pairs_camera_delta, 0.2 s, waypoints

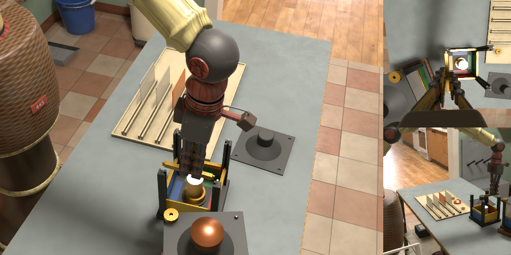R 1 78 843, -11 67 73, 25 -69 68, 8. Base. Camera 881, 2 -69 -72

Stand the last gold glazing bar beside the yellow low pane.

position x=+2 y=+2 z=+7 rotation rx=-0.2 ry=+0.5 rz=-0.8 grip=-8 | base forward=+1 left=+0 turn_left=+0.0
